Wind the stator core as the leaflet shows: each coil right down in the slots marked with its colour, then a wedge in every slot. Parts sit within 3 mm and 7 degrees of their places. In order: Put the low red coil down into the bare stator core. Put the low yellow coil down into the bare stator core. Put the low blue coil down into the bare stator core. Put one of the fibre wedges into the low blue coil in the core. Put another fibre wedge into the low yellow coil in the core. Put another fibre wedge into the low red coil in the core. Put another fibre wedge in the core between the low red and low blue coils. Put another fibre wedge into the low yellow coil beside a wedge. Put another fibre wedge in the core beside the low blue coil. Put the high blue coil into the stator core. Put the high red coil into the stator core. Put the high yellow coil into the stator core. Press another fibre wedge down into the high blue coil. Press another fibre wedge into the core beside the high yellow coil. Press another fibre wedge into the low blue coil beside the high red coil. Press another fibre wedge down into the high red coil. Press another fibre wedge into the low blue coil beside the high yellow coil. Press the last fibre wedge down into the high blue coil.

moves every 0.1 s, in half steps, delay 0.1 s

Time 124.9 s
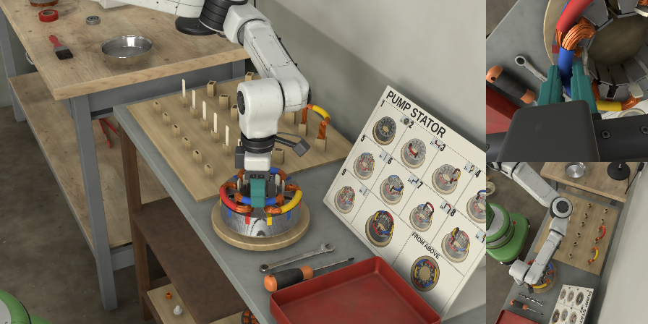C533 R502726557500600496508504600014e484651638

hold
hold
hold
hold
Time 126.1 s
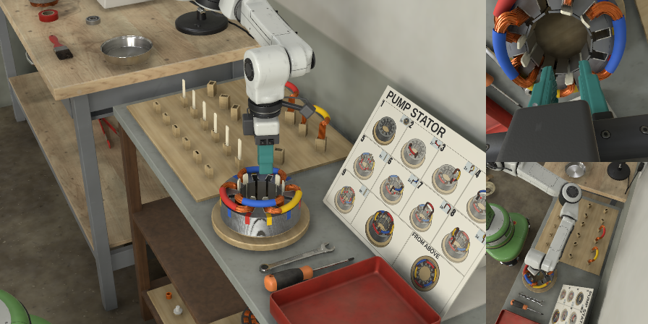C533 R507718581501600496490504599028e480646657

R528502637502430501500
R528502637502424501500
R528502637502422501500
R528502637502424500500
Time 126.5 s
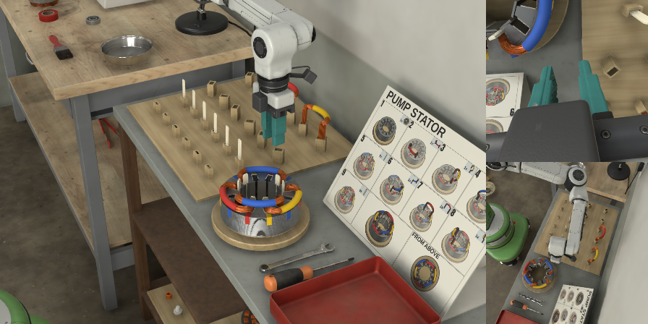C533 R513719610502600498441503581028e469646677

R527502635502424500500e441500562
R528502637500424502500e447498552
R528502637500424502500e453498542
R527502635500424502500
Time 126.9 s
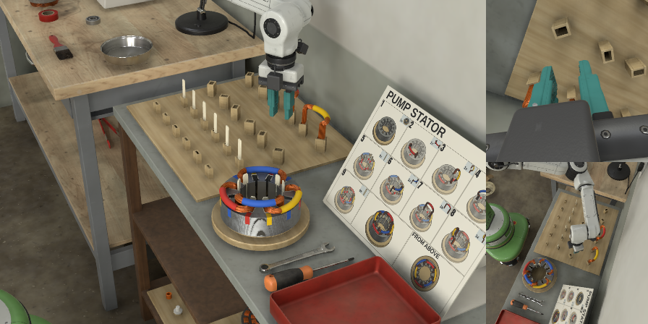C533 R518719639502600499407502537028e456647691

R525500636502426501500
R526500638502426501500
R527502635500434500500
R526502632500444500500e488492511
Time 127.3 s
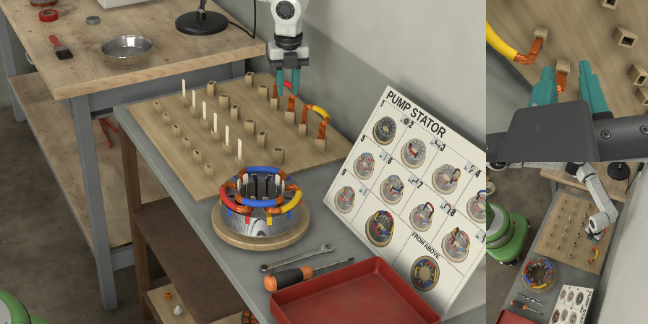C533 R524719668500600500401500484028e448648697

R521502612500458500500
R516498583502472500500
R509500547502486500500
R505500519
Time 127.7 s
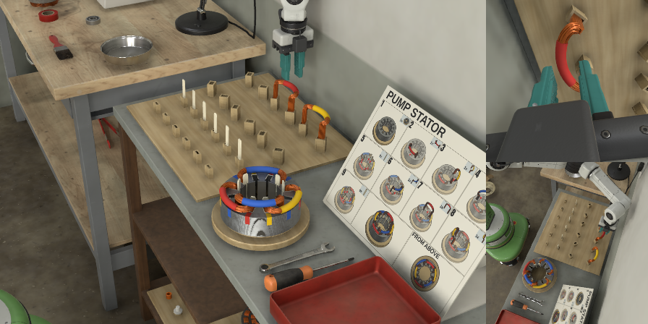C533 R528720689500600500410500457028e447647698

hold
hold
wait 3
R500498498
hold
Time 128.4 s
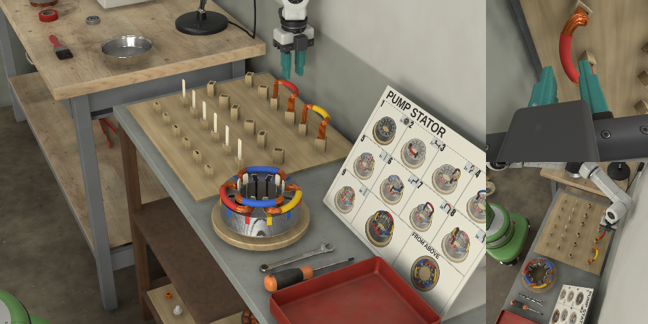C533 R528720690500600500410500457028e447647698

hold
hold
R502518500
R502538500
R500548500
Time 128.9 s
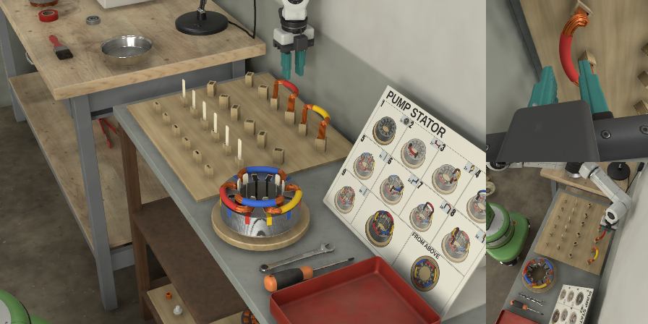C533 R528721690500600501410500457028e447647698

R500542500498500500500
R500526500
hold
hold
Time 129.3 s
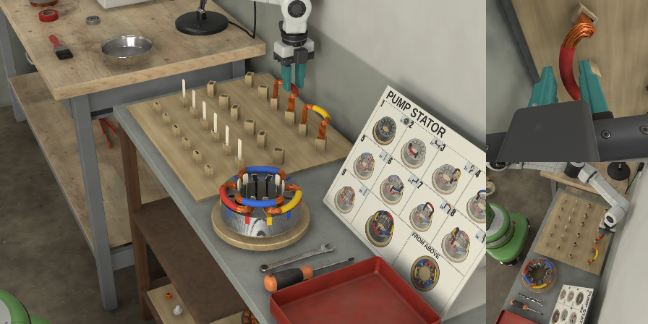C533 R528729690500600499410500457028e448652695

hold
R500498500500500500472
hold
hold
hold
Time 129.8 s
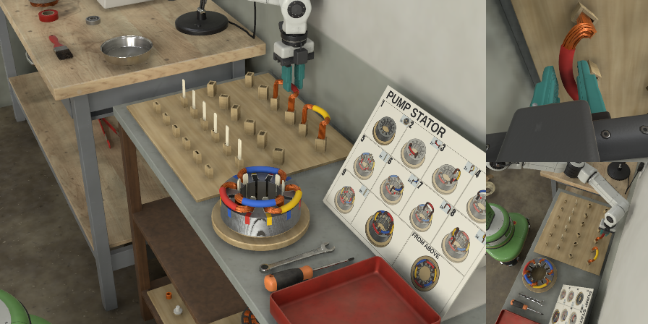C533 R528729690500600500410500457020e448652695

hold
hold
R500496498
R500476498
R500448500e497468513
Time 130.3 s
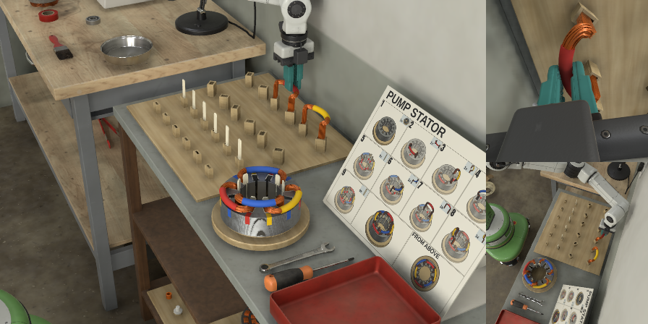C533 R528729690500600500410500457014e448652695

R499414496
R499394486
R496400451
R491422414e509464504
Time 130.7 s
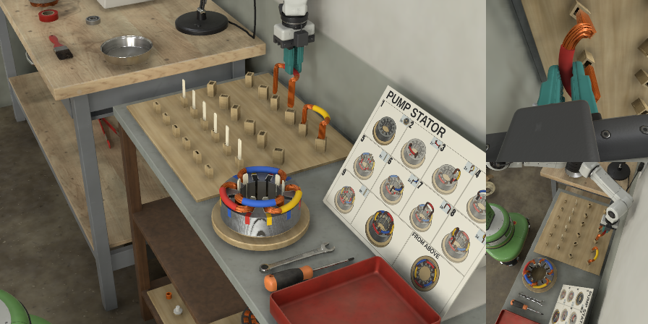C533 R528714689500600500410500457014e447644699

R489452381500500500500e519478493
R487472365e529490483
R487488355500500500500e538502472
R487496353e545506464
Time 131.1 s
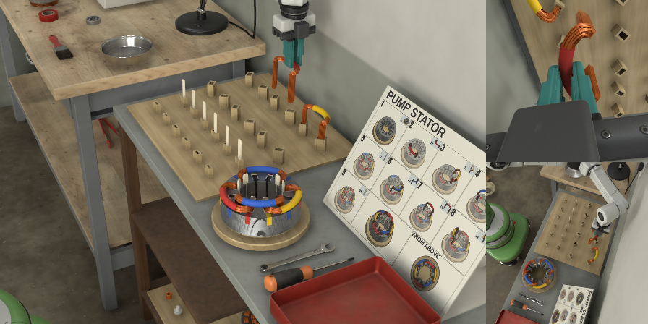C533 R526702667501600500410501457014e450639698

R487502355500500498500e549510457
R487500355e555510447
R487500355502502500500e561506438
R487500355502502500500e563506429
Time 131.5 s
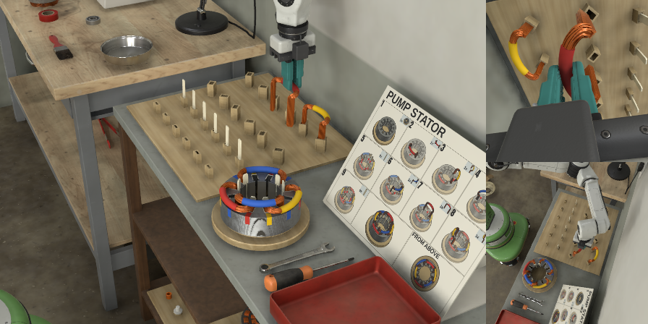C533 R524702636502600501410502456014e460641689

R488500357e561506423
R488498357500500498500e560504415
R488498357e558502408
R488498365500500498500e551502405
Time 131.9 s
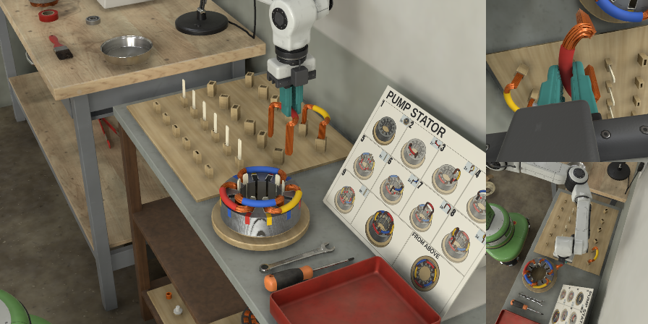C533 R521703606502600502410503457014e473642673

R491500395e537502423
R493500430
R496500466
R499498488
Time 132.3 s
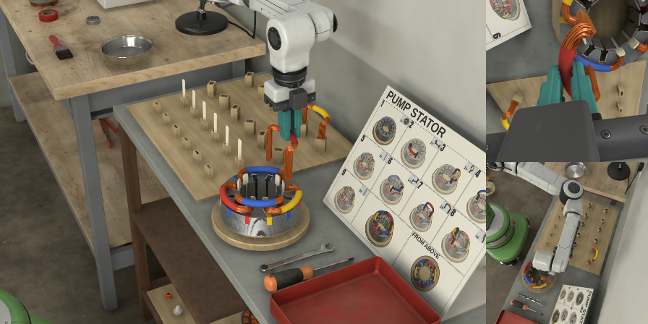C533 R519703583503600502410504457014e482642657

hold
hold
hold
R498516500500502500500
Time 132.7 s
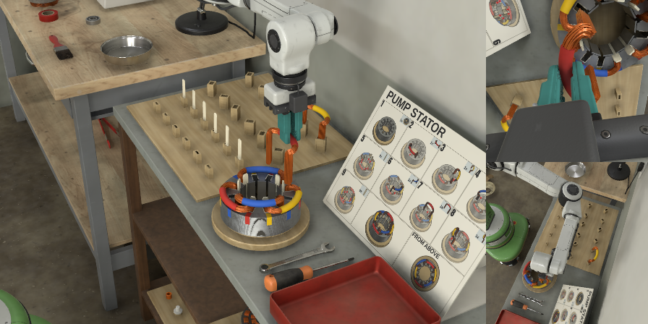C533 R519703582503600502410504457014e482642655

R500534500
R500544500
R500542500
R500542500
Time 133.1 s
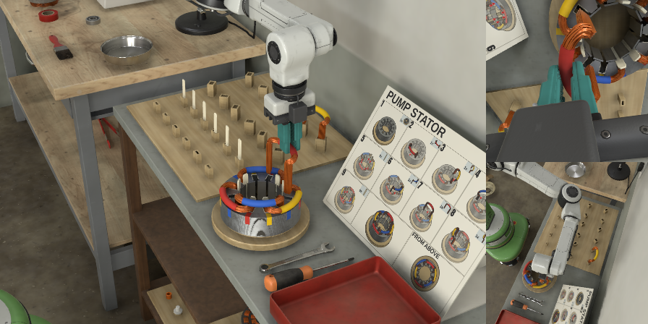C533 R519710582503600502409504458014e481646655

R500540500
R500546500
R500552500e495522495
R500544500e493520498
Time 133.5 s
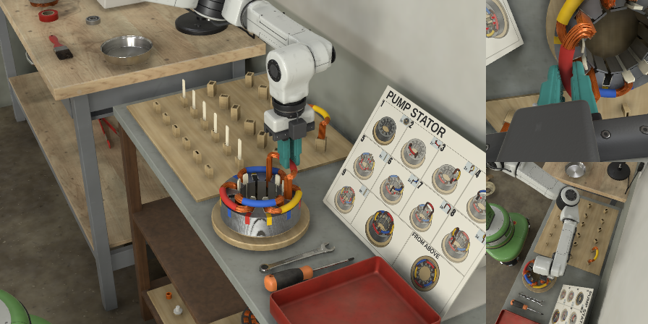C533 R520720582503600502409504458014e480651654

R498530500e496512499
hold
R500502500
hold
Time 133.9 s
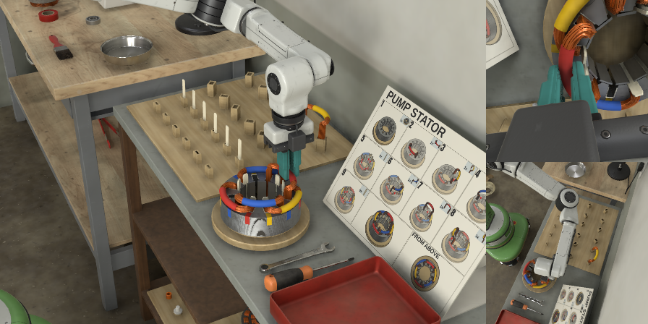C533 R520726582503600502409504458014e479654653

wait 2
R498500499500500498515
R498500499500500498514
R500498500500500500500
hold
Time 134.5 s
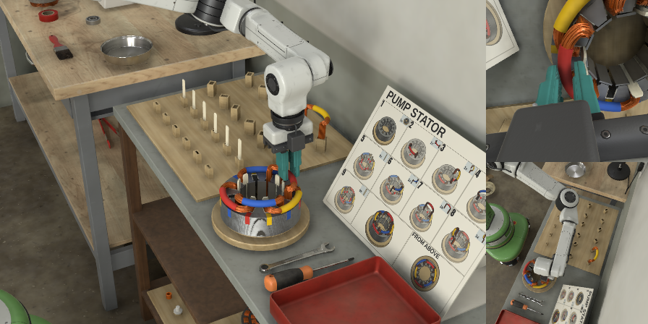C533 R519726582505600502409505458021e479654653

hold
hold
R500490502
R501472506
R510462531
